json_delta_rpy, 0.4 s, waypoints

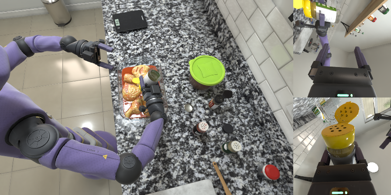R 435 -246 230, 68 73 0, -68 63 37, 53. L 377 -111 329, 21 -98 0, 33 7 94, 68. Camera 141 -431 828, 34 22 -92, 57 -82 1

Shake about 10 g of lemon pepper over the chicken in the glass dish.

{"right": {"position": {"x": 0.2, "y": -2.2, "z": 24.9}, "rotation": {"roll": 6.7, "pitch": 7.1, "yaw": 0.3}, "grip": 0.64}, "left": {"position": {"x": 0.6, "y": -0.2, "z": -0.3}, "rotation": {"roll": 0.1, "pitch": 0.1, "yaw": 0.0}}}
